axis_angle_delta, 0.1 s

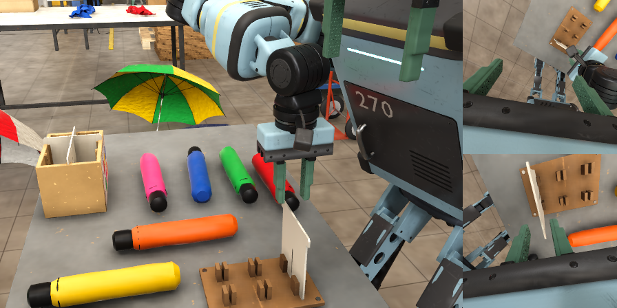R 364 29 171, -3 1 -100, 96 -29 -3, 32. L 393 180 430, 0 0 -100, 0 -100 0, 110. Base. Camera 784 550 548, -46 -78 -42, -87 50 1

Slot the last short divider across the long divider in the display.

right position: 0.1 -0.1 -0.6; rotation: 0.76 0.00 -0.65 0.2
left position: 0.0 0.0 0.0
base: 0.0 0.0 0.0
